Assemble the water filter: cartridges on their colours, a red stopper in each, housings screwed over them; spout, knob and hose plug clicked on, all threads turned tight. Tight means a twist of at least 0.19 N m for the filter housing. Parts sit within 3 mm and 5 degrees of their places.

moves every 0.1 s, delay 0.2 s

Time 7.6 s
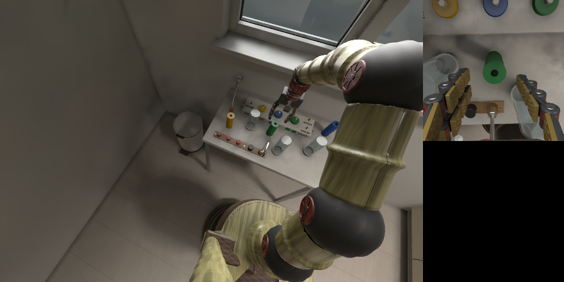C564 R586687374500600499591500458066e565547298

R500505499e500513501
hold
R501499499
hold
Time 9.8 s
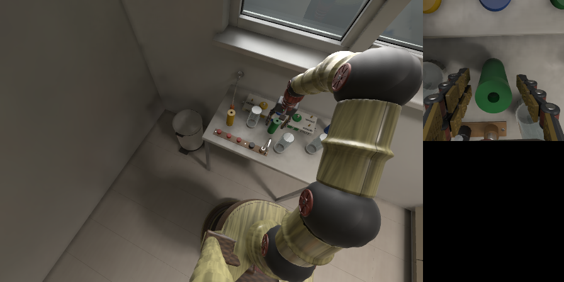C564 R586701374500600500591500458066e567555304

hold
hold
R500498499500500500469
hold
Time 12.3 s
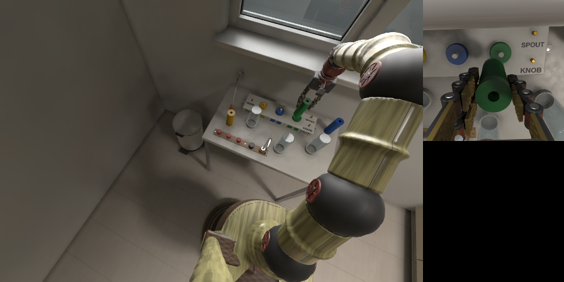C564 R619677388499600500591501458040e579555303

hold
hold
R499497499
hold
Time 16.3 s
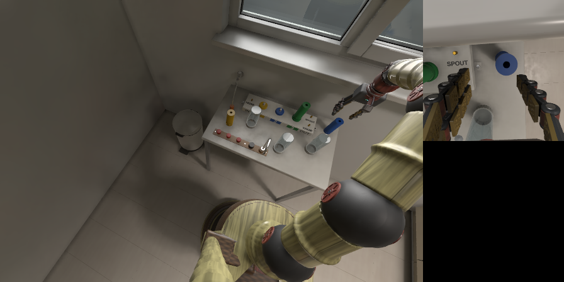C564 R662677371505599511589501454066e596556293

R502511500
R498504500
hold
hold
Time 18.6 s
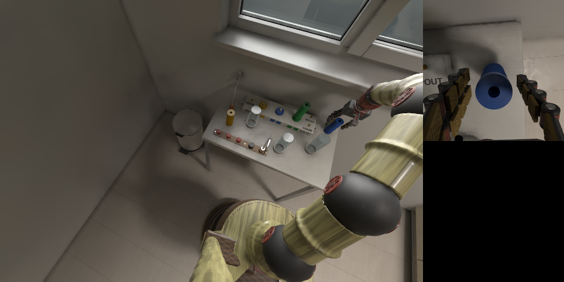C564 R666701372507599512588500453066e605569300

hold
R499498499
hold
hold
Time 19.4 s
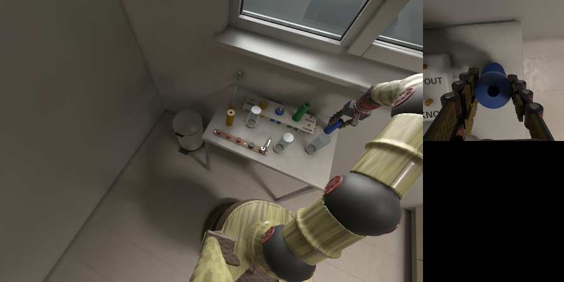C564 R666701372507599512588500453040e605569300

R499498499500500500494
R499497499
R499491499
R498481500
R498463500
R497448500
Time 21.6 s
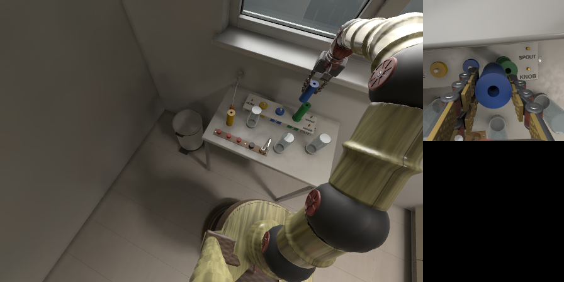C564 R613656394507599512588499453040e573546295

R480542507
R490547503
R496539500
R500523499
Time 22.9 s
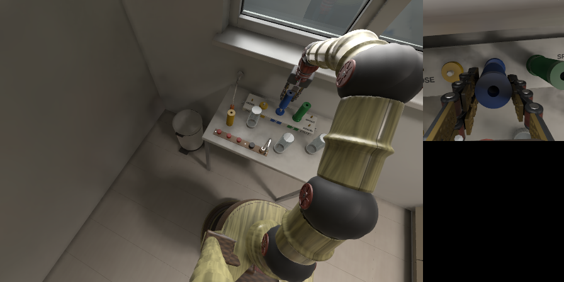C564 R600679400507599512588500453040e569554305

hold
hold
hold
R500503499
R500509499
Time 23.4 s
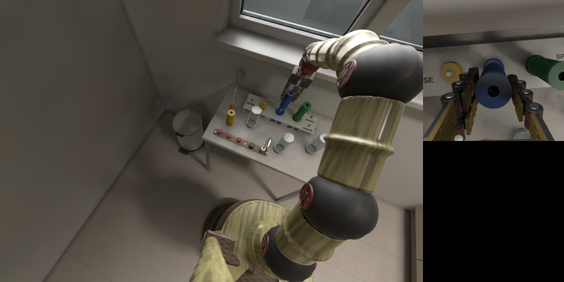C564 R600679400507599512588500453040e570554305

R500513498
R501514499
R501513499
R501511498
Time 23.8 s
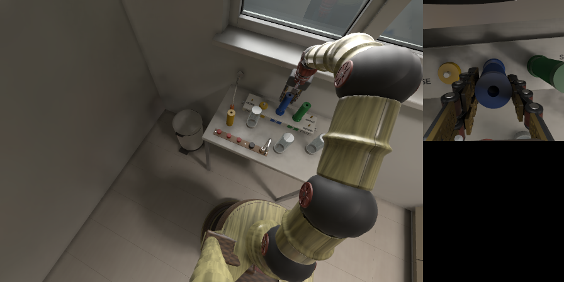C564 R600683400507599512588500453040e570556306

R500508498
R500507499
R500504499
hold
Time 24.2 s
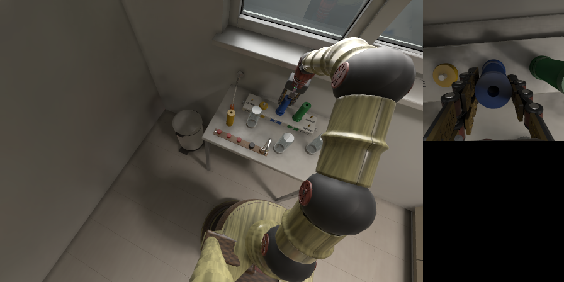C564 R600688399507599512588500453040e570558308

hold
R501499499500500500526
hold
hold
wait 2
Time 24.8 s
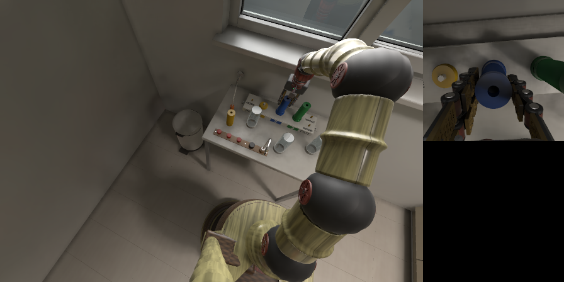C564 R600689400507599512588500453041e571559309

hold
R500498498
hold
R500494499
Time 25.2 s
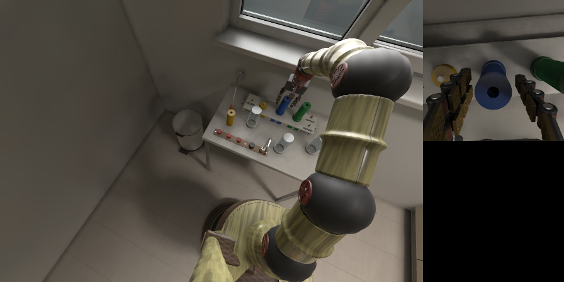C564 R600689400507599512588500453066e571559309

R500487499
R499474499
R498459498
R495448498
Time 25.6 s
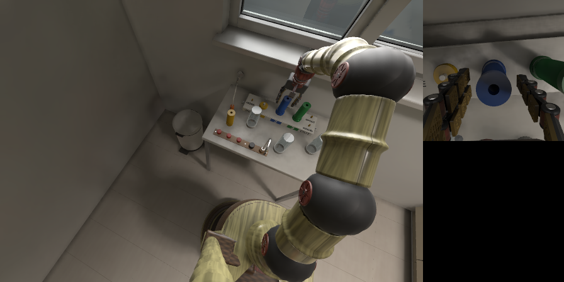C564 R600687399507599512588500453066e570558308

R489444497
R481455495499500501500
R474473495498501501500
R464494492497501501500
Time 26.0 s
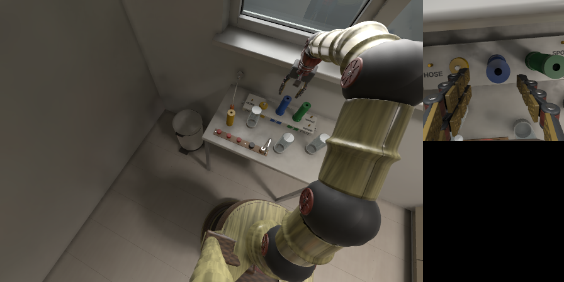C564 R595664399507599512588500453066e566548299

R453508491497500502500
R444514489497500502500
R439515488497501502500
R437516487497501502500
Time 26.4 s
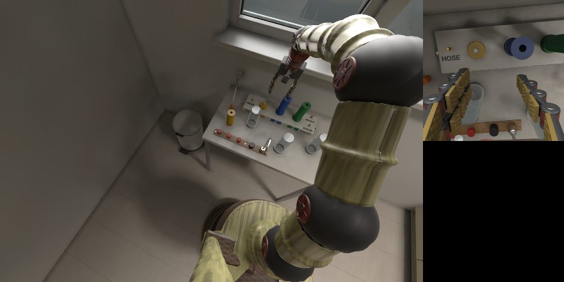C564 R580665396505599509588500453066e561547298

R437516487497501502500
R438517487497500503500
R438516488498500503500
R442517488498501503500
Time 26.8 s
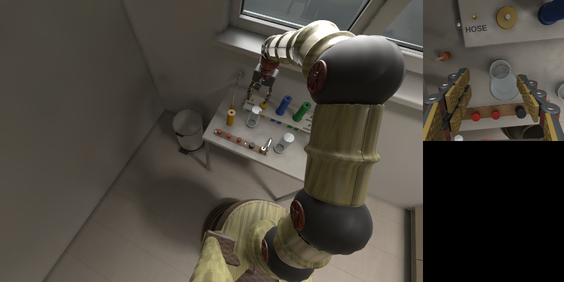C564 R554672392504600504587499451066e551547299

R448519489497501502500
R462520492
R479518495499500502500
R493511498
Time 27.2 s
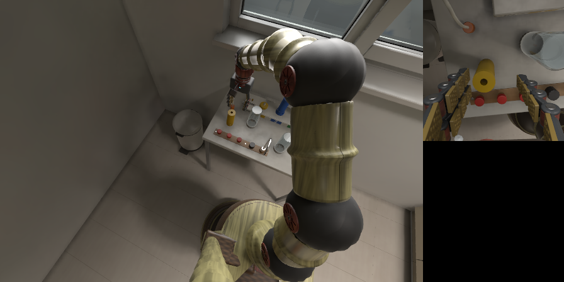C564 R532680388502600500587499451066e542549301

hold
R501499499
hold
hold
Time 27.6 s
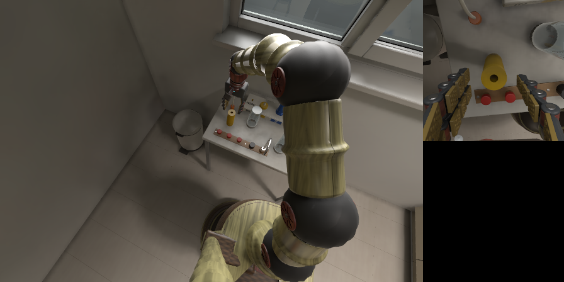C564 R528685387500600500587500451066e539552303

R500506498
R500514497
R500526496
R500531498
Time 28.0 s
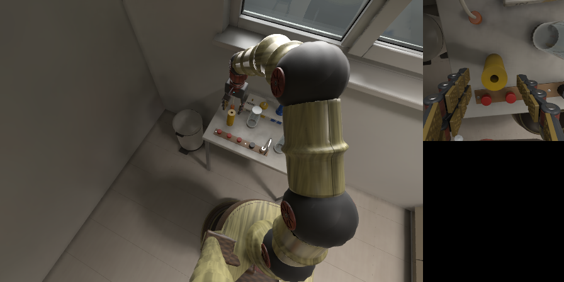C564 R528687387500600500587500451066e539552304

R500530498
R500520499
R500509499
hold
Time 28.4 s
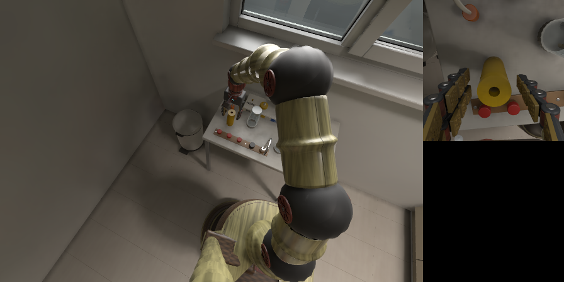C564 R528699387500600500587500451066e538558308

R501498499
hold
R501498499500500500469
hold
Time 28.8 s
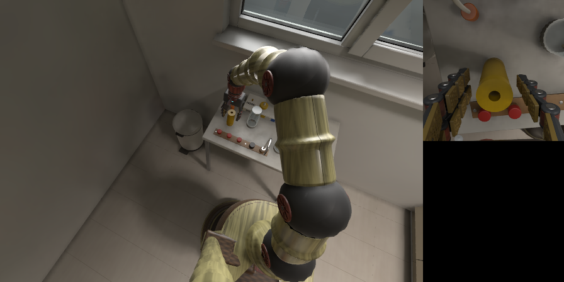C564 R528701387500600500587500451066e538559310

hold
hold
hold
hold
hold
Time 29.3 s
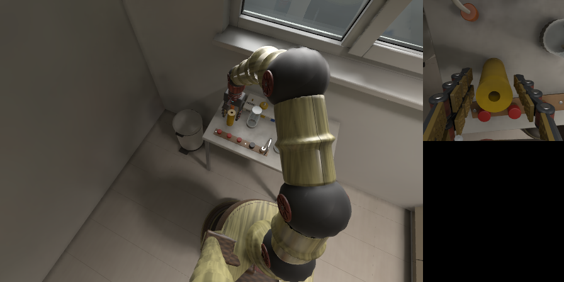C564 R528701387500600500587500451055e538559310

hold
hold
hold
R500497499500500500494
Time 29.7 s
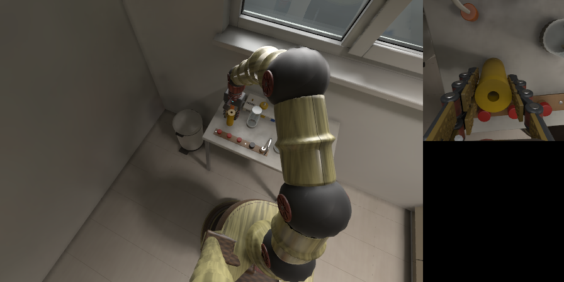C564 R528701387500600500587500451040e538559310

R500491499
R501482499
R503467499
R506453500
R511441504
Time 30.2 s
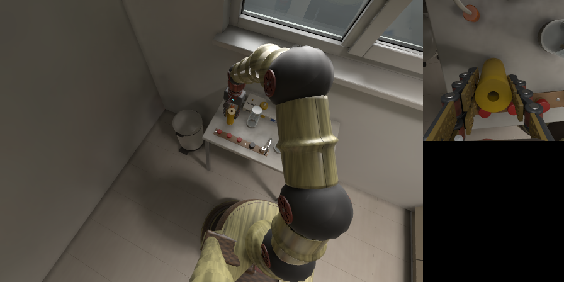C564 R528694386500600500587500451040e539556307

R518438508
R529442513
R538449518
R548462522
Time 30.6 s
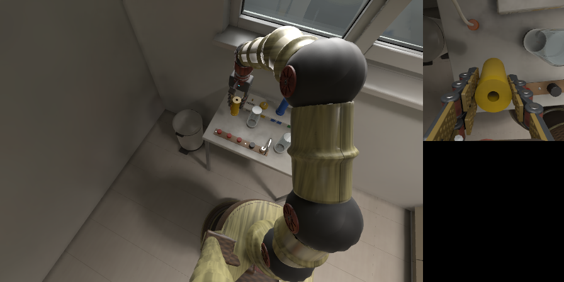C564 R535671390500600500587500451040e543547300

R554474525
R559486527
R559496528
R556511525
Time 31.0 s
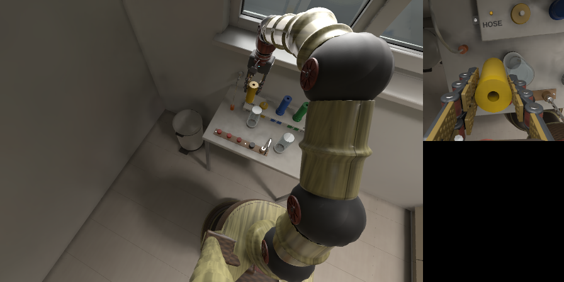C564 R553660399499600500587500451040e549547301

R550522522
R537535516
R523540510
R510534504
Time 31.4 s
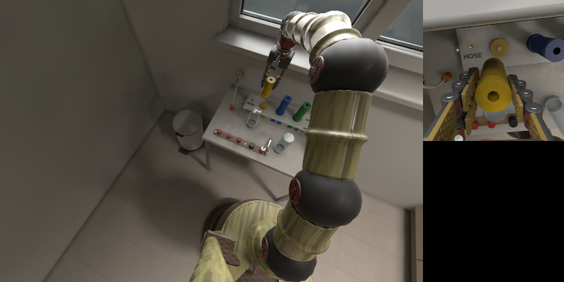C564 R574666409499600499587500451040e559556311

R503522500
R500509498
R500502498
hold
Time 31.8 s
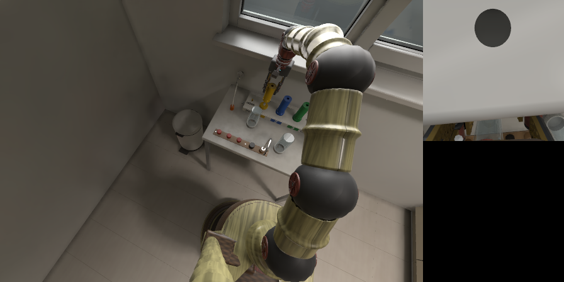C564 R578678411500600500587500451040e562563316

hold
hold
hold
R500503498
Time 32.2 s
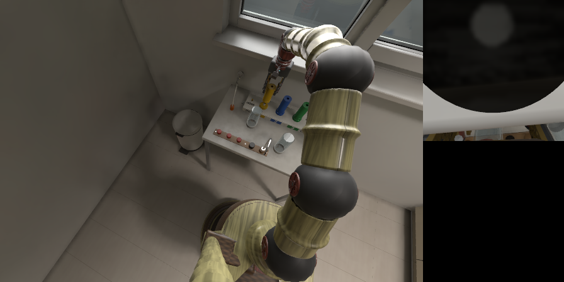C564 R578679411500600500587500451040e562564317

R500509498
R500514499
R500514499
R500513498
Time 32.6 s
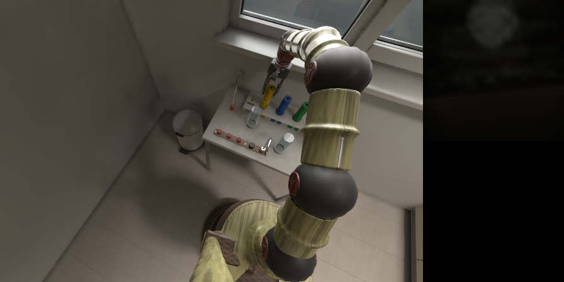C564 R578682411500600500587500451040e562564317

R500512498
R500509499
R501507499
R501503499
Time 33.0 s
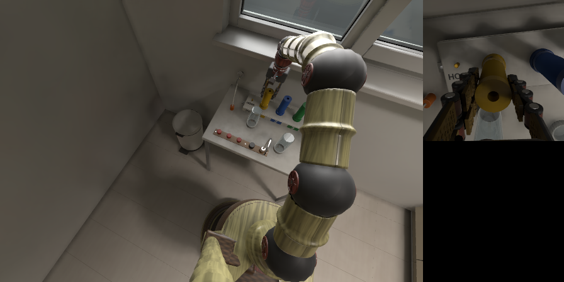C564 R578688411500600500587500451040e562567319

hold
hold
R500500499500500500520
hold
hold
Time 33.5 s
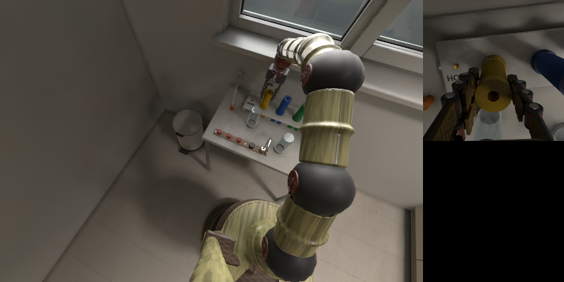C564 R578689411500600500587500451040e563568320

hold
hold
hold
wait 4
R501497498
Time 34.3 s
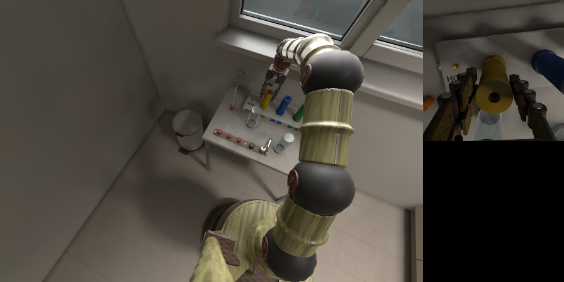C564 R578690411500600500587500451054e563568320

hold
R501494499
R500488499
R499476498
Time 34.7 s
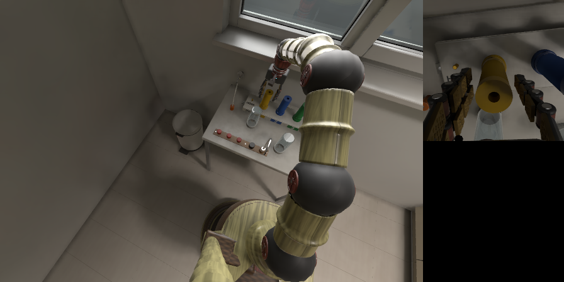C564 R578690411500600500587500451060e563568320

R497463496
R493455494
R486454490
R477466484
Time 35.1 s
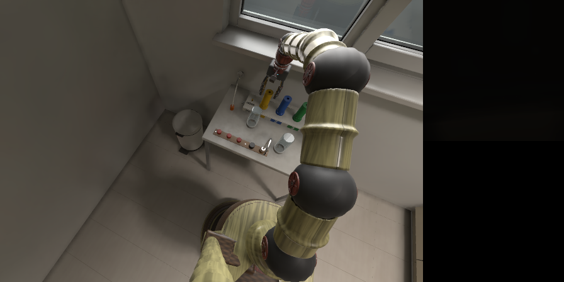C564 R577681410500600500587500451060e562564317

R469481479
R460495474
R453500470
R448501467
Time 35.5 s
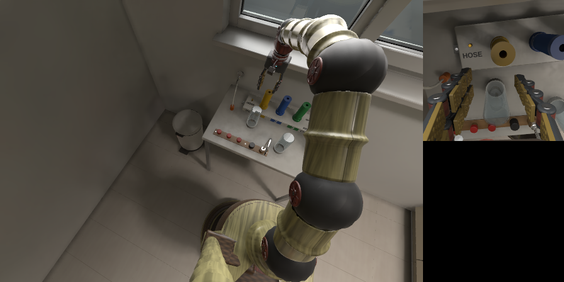C564 R567668404500600500587500451060e555553307

R447501465
R447501466500499501500
R447501466
R447501466
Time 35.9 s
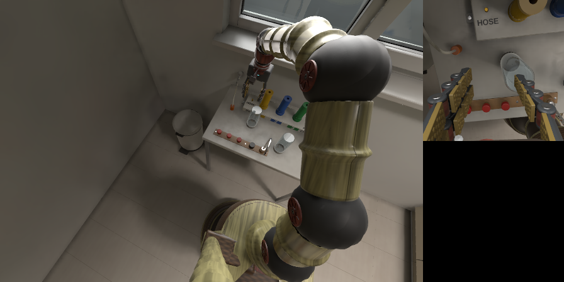C564 R548669393501600500587500451060e548548300

R447502466
R451504468
R457507472
R469510479
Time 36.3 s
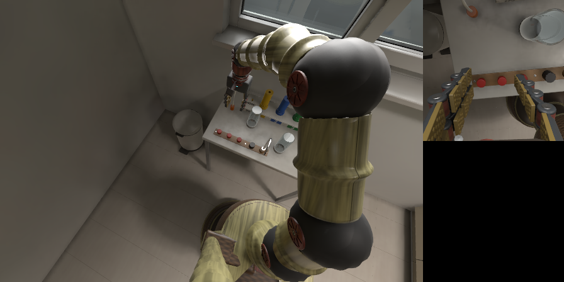C564 R526670380501600501587500452060e540543292

R483512488
R494509496
R499504498
hold
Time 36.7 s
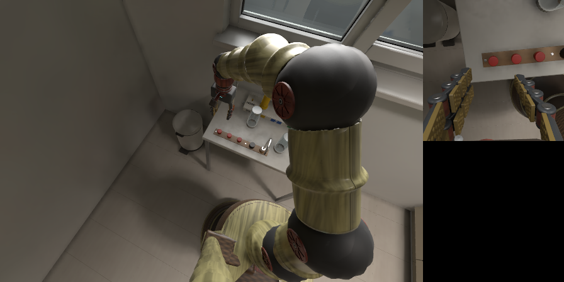C564 R512674372501600500587500452060e535543289

hold
hold
R501500499500499500500
R501506499e498506507
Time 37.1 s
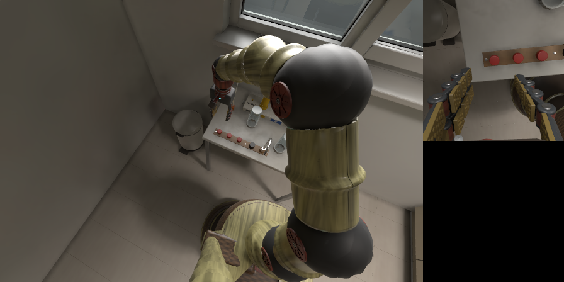C564 R512676371500600500587500452060e534543289

R501513499500500500500e498510509
R501512499e498511508
R501507499e499509505
R500502499e499507503
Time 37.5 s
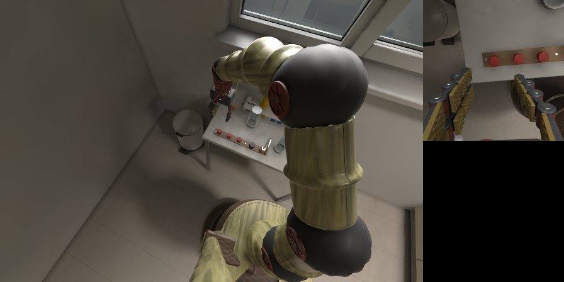C564 R512679371500600500588500452060e534545291

R500503498e499508503
R500504499e499509503
R501506499e499510504
R501505499e499509504
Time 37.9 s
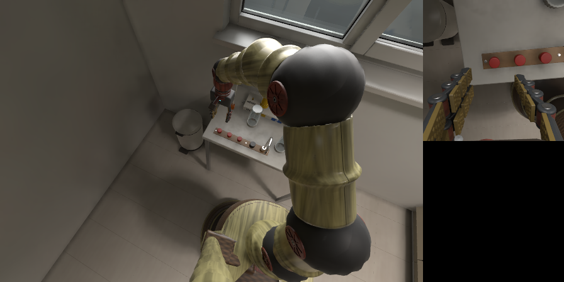C564 R512679371500600500588500452060e534545291

R501505499e499508504
R500503499e499507503
R500503498e499508503
R500503499e499508503
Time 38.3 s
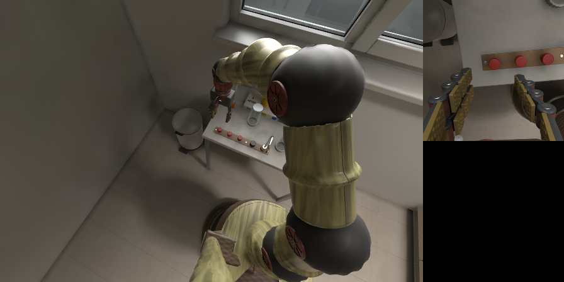C564 R512679371500600500588500452060e534544291

R501505499e499509504
R501505499e499509504
R501504498e499508503
R501503499e499508503
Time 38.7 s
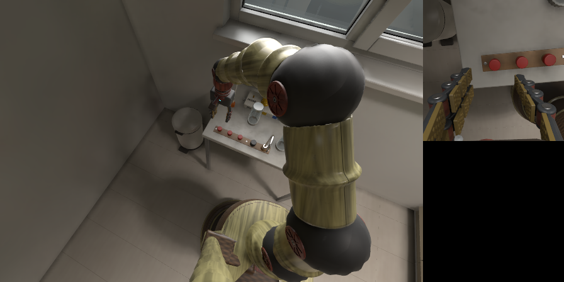C564 R512679371500600500588500452060e534544291

R500504499e499508504
R500504499e499508504
R500504499e499508504
R501503499e499508503
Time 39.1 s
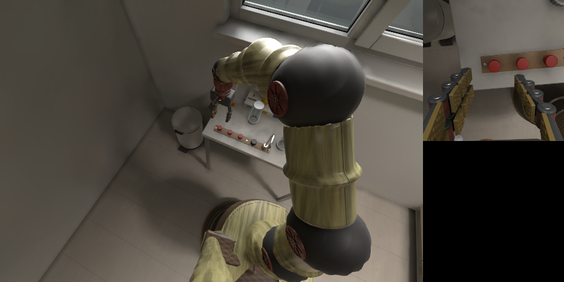C564 R512679371500600500588500452060e534544291

R501504498e499508503
R501504499e499508503
R501505499e499509504
R500505499e499509504
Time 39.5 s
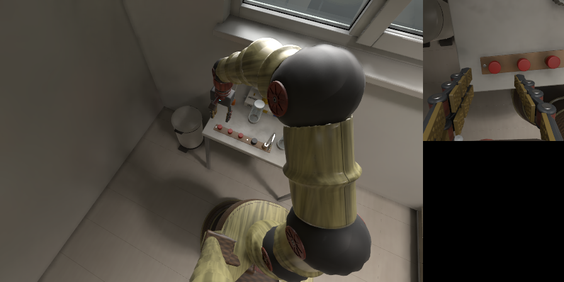C564 R512679371500600500588500452060e534544291

R500504499e499508503
R500503499e499508503
R501504499e499508503
R501505499e499508504
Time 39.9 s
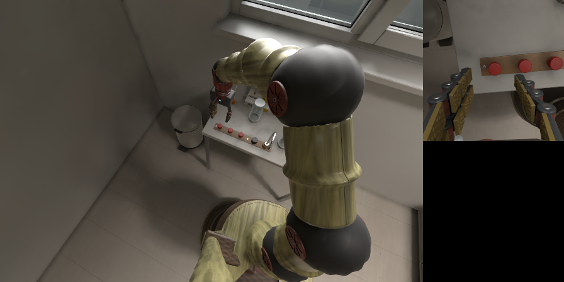C564 R512679371500600500588500452060e534544291

R501504499e499507503
R500503499e499507503
R500503498e499507503
R501503498e499507503
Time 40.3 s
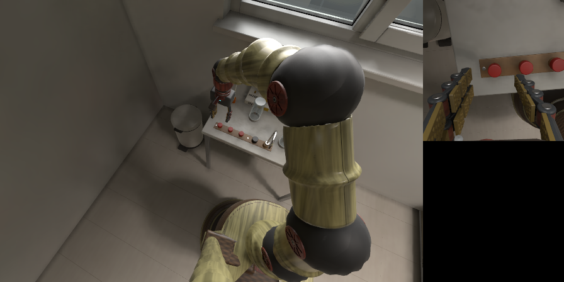C564 R512679371500600500588500452060e534544291

R501503499e499507503
R501503499e499508504
R500504499e499508504
R500504499e499508504
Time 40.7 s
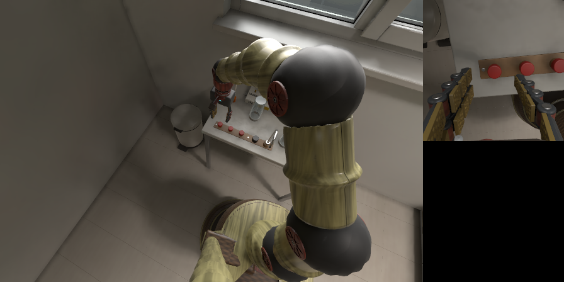C564 R512679371500600500588500452060e534544291

R500503499e499508503
R501504499e499508503
R501504499e499508504
R501504499e499507504
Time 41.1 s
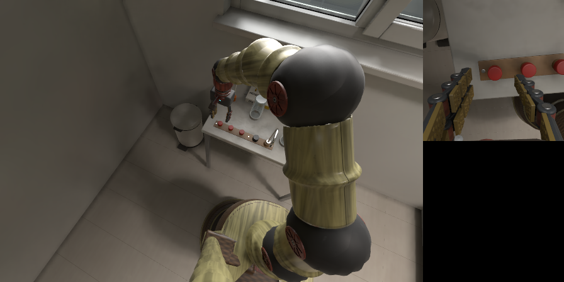C564 R512679371500600500588500452060e534544291

R500502499e499507503
R500504499e499508503
R500504499e499508503
R501504499e499508504
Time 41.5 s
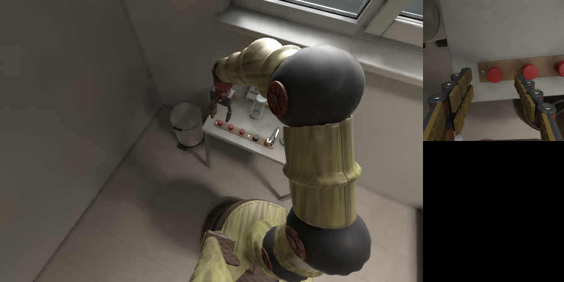C564 R512679371500600500588500452060e534544291

R501501499e500506502
Re500506501
Re500505501
hold
